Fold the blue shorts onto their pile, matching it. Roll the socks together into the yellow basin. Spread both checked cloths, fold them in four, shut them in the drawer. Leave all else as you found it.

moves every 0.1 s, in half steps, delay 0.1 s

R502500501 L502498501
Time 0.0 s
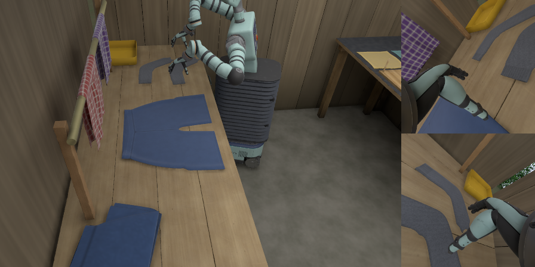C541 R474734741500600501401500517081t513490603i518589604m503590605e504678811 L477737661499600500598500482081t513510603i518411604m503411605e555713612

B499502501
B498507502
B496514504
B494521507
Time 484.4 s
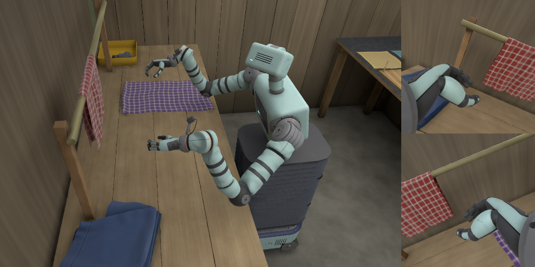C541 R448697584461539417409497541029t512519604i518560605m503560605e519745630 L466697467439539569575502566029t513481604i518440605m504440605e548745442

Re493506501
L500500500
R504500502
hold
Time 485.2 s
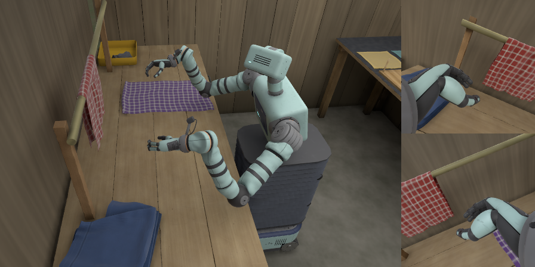C541 R447697584461539417409498541029t512519604i518560605m503560605e518746629 L464698467439539569575502566029t513481604i518440605m504440605e546745442

R453510490499500506500 L452512496499500506500
R441512488498500508500 L438514496500500509500
R434514487500500509500 L433516497499500511500
R432514487499500511500 L432516495499500511500
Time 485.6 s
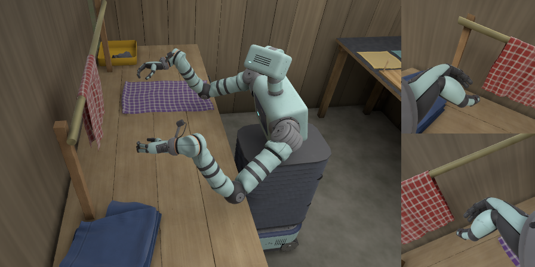C541 R434700581460537416409493541029t512519604i518560605m503560605e516745624 L451700466437536569575507565029t513481604i518440605m504440605e543745447

R433512488497500510500 L432514495499500511500
R434514487497502510500 L434514495499498511500
R433514486499502511500 L433514497499498511500
R433512486500500509500 L432516495500498509500
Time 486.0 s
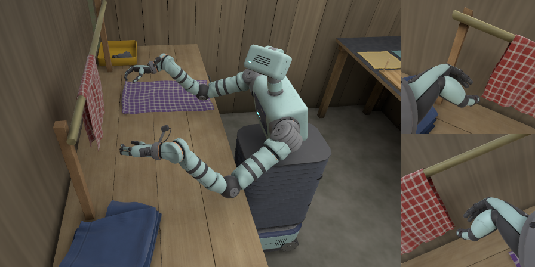C541 R419702578457532416410487541029t512519604i518560605m503560605e512742618 L436703465435533568575514565029t513481604i518440605m504440605e537743452

R434512487498500508500 L432514495500498509500
R436512488497502510500 L436512496499500511500
R448510492498502508500 L447510496498500508500
R464508494499502506500 L463508496499498506500
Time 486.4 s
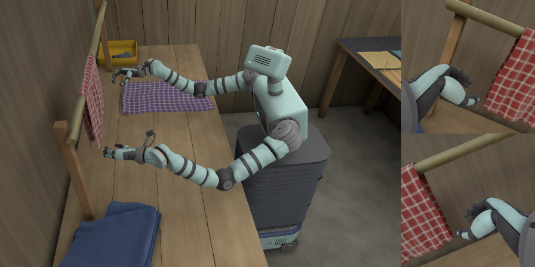C541 R405705575456529415410482540029t512519604i518560605m503560605e508735613 L422706464433529568574519564029t513481604i518440605m504440605e532736456

R483504498 L482504499
hold
R503498499
L503498499
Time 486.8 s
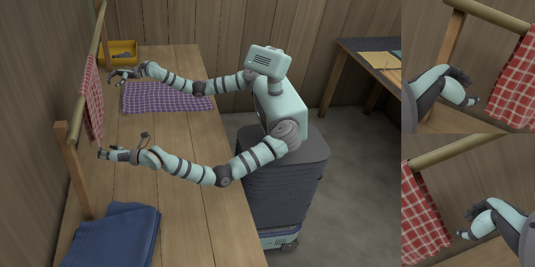C541 R402705575455528415411481541029t512519604i518560605m503560605e507734612 L419707464432528568573520565029t513481604i518440605m504440605e531735457

hold
hold
L504498502
hold
hold
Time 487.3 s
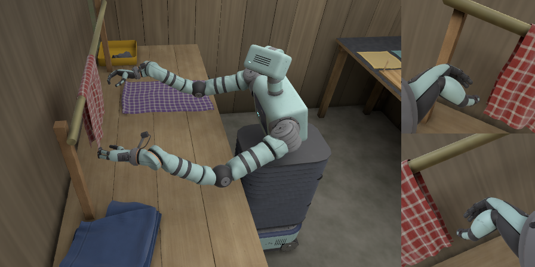C541 R402705575455528415411481541029t512519604i518560605m503560605e507734612 L419706464432528568573520565029t513481604i518440605m504440605e531735457

hold
R498504495 L497506505
R495510488 L490512510
R490518481 L482520515
R485522473 L477526521
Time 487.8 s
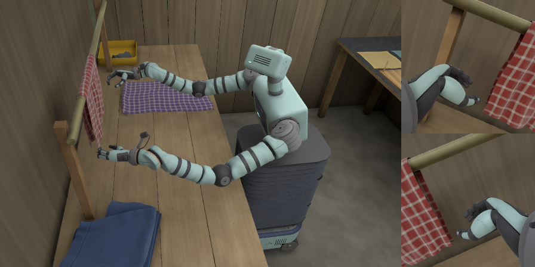C541 R401707573455528415411481541029t512519604i518560605m503560605e507733610 L417708465432528568573520565029t513481604i518440605m504440605e530734459

R485522469 L477528526
R488522468 L479526525
R488524468 L479524525
R489522466 L479526530
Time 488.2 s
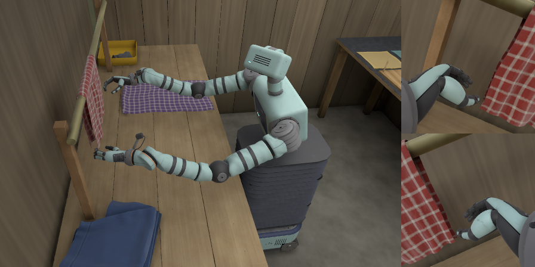C541 R398712566455528415411481541029t512519604i518560605m503560605e506732605 L412714470432528568573520565029t513481604i518440605m504440605e527733464

R492524466 L479524530
R493522467 L482522529
R495516472 L488518525
R497512480 L494512519
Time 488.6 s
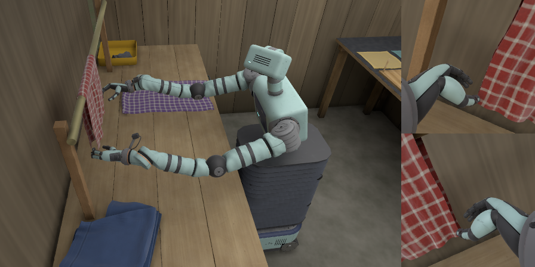C541 R395717559455528415411481541029t512519604i518560605m503560605e505729600 L407720477432528568573520565029t513481604i518440605m504440605e525730468

R501506489 L499506511
hold
L502498501
hold
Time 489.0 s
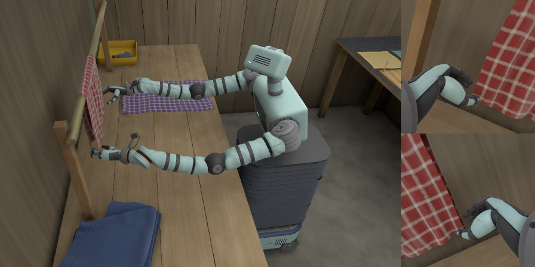C541 R395719557455528415411481541029t512519604i518560605m503560605e505729599 L406721479432528568573520565029t513481604i518440605m504440605e525729469

hold
R503500490 L502498508
R503498481 L502498517
R504498480 L502498522
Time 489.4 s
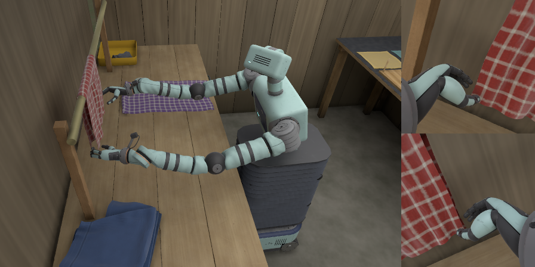C541 R395719555455528415411481541029t512519604i518560605m503560605e505729598 L406721480432528568573520565029t513481604i518440605m504440605e524729470

R506500481 L501498523
R506500481 L499498522
R506498481 L500500521
R504498480 L500500521
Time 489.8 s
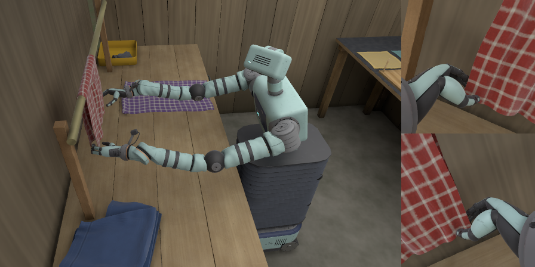C541 R395719551455528415411481541029t512519604i518560605m503560605e505728595 L405721484432528568573520565029t513481604i518440605m504440605e524729473

R505498482 L501500519
R506498489 L502500513
hold
hold
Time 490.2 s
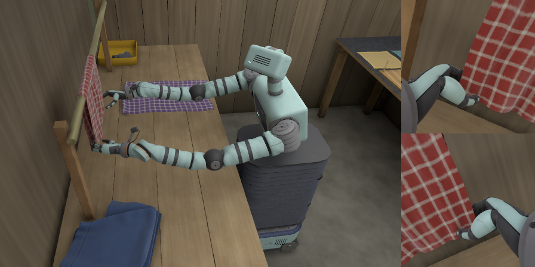C541 R395719548455528415411481541029t512519604i518560605m503560605e505728594 L404721488432528568573520565029t513481604i518440605m504440605e524729474

hold
hold
L504498500
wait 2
R504498502t500503500i500497500m500497500 L504498500t500497500i500502500m499502500
Rt500505500i500494500m500495500 L505498498t500495500i500505500m499504500
R504498502t500505500m500495500 Lm500504500
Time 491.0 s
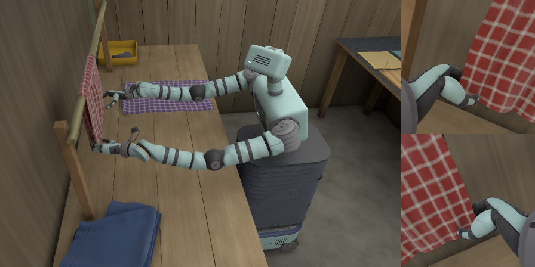C541 R395719548455528415411481541024t513521604i518557606m503557605e505728594 L405721487432528568573520565024t513479604i518442605m503442605e524729474

R503498504t500505500i500494500m500495500 L504498497t500496500i500505500m500504500
R504496505t500504500i500494500m500495500 L504496497t500496500i500505500m500504500
Rt500504500i500494500m500495500 L505496498t500496500i500505500m500504500
R504498502t500504500i500494500m500495500 L505498498t500496500i500505500m500505500
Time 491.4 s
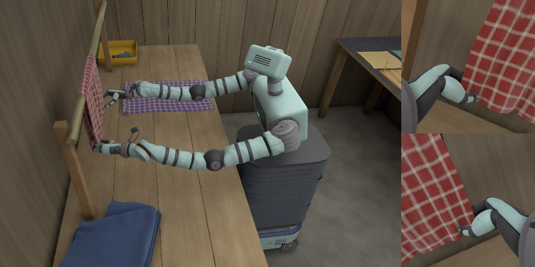C541 R395718549455528415411481541012t513526604i518550606m503551605e505728594 L405720487432528568573520565014t513474604i518449605m503447605e524730474

R503498504t500504500i500494500m500495500 L504498497t500496500i500505500m500505500
Rt500504500i500493500m500495500 Lt500496500i500505500m500505500
R504498502t500504500i500493499m500495500 L503496499t500496500i500505500m500505500
R504498502t500505500i500494498m500494500 Lt500496500i500506500m500505500
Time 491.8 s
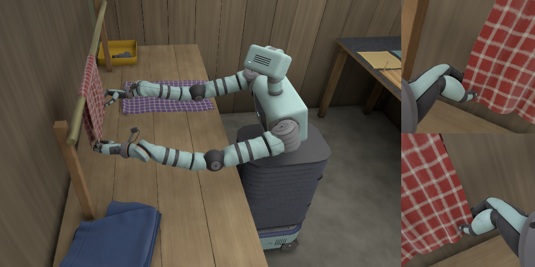C541 R395718549455528415411481541001t513530605i518543606m503545606e505728594 L405720486432528568573520565003t513470604i518454606m503453605e524729473

Rt500505500m500494500 L504498500t500496500i500506499m500505500
Rt500506500i500496499m500494500 Lt499495500i500506498m500505500
Ri500497499m500497499 Lt500494500m500505500
Rt502518493i498489495m501494496 Lt500495499i499502499m500502499
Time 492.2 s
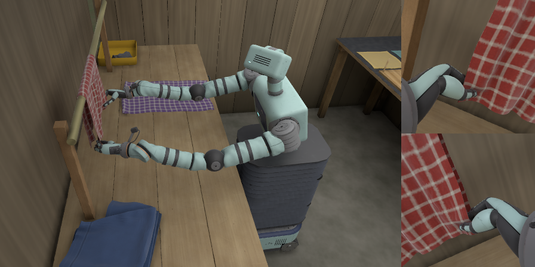C541 R395718549455528415411481541000t512531606i519542606m503540606e505728595 L405720486432528568573520565000t512468606i519457605m503458606e524729473

Rt504532484i497480490m502489493 Lt502482493i498511496m501506497
Rt506540475i496473484m502485491 Lt504468484i497521490m501511494
Lt506460475i496528484m501514491
hold
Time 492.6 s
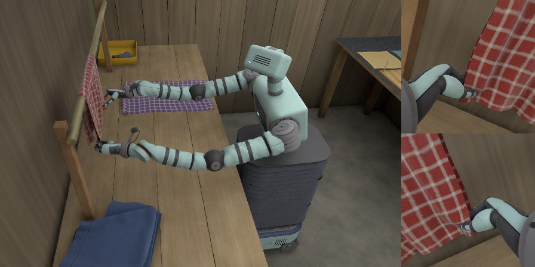C541 R395718549455528415411481541000t511534605i518540605m503539605e505728595 L405720486432528568573520565000t511467605i518459605m505459606e524729473

hold
Lm501514492
Li496522486
hold
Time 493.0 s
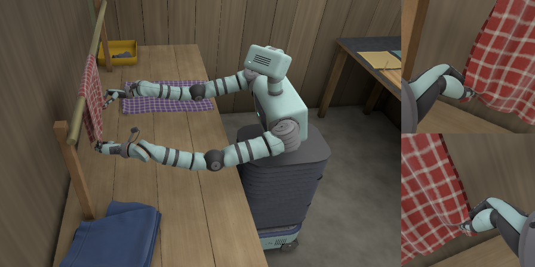C541 R395718549455528415411481541000t511534605i518540605m503539605e505728595 L405720486432528568573520565000t509465604i518462604m503459606e524729473

R506498501 L506498501
R515496502501500498500 L514496503501500498500
R526494503 L525492505500500496500
R537492507500500496500 L537486504500500496500
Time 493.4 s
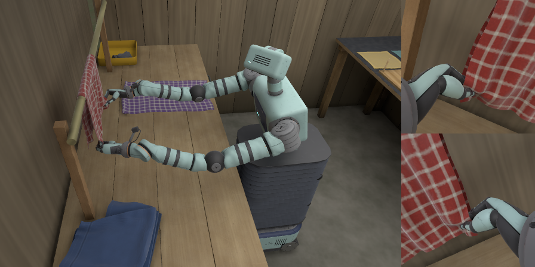C541 R398718549455529416411481541000t511534605i518540605m503539605e506732595 L407719486433529568574519565000t509465604i518463604m503459606e525733473

R544490508500500496500 L545484505500500496500
R546490507500500496500 L547484506500500496500
R548488508501498494500 L546484507501500494500
R547490510501498494500 L546486507501502494500
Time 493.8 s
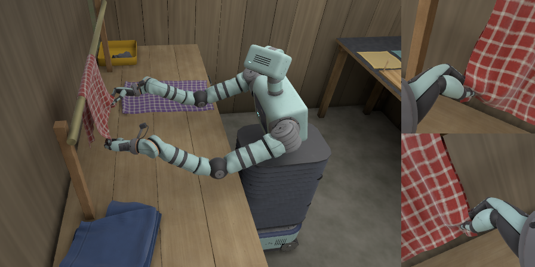C541 R407716551456531416410485541000t511535605i518540605m503539605e510741597 L417716487433531568574516566000t509465604i518463604m503459606e529742473

R544490508500500496500 L544486504500502496500
R536492506500500496500 L535488503500500496500
R525494505 L523490504
L512496502
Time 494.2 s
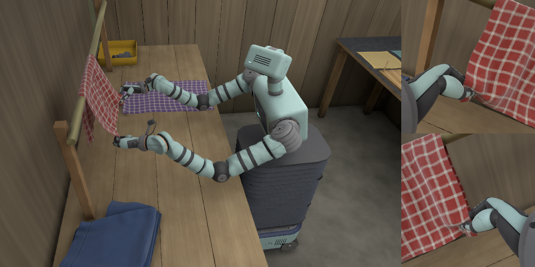C541 R415714553457533416410488541000t511535605i518540605m503539605e513746598 L424714488434533568574513566000t509465604i518463604m503459606e531746473

R504500500
hold
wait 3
R500498500 L501498503
hold
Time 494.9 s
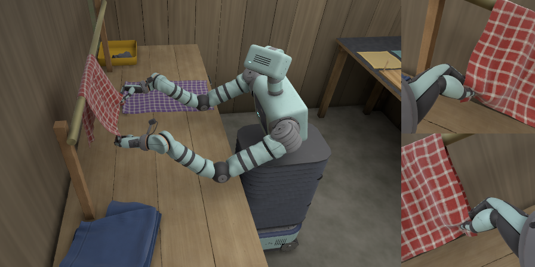C541 R415714553457533416410488541000t511535605i518540605m503539605e513746598 L425714488435533568575513565000t509465604i518463604m503459606e531746473

hold
L502500501
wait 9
R503492499e501488498 L503490499e502488501
R504476500e505472496 L504476500e504472505
